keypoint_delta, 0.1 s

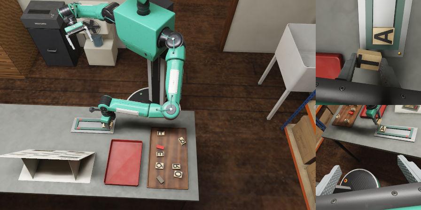R -465 1019 1147, 42 65 -63, -89 15 -44, 110. L -301 1324 743, -5 100 -9, 22 9 97, 44. Base. Camera 1405, 0 83 56, 100 0 0

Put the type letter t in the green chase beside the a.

R500500501500500499500500499 L444506514498497503516507529 B500500500
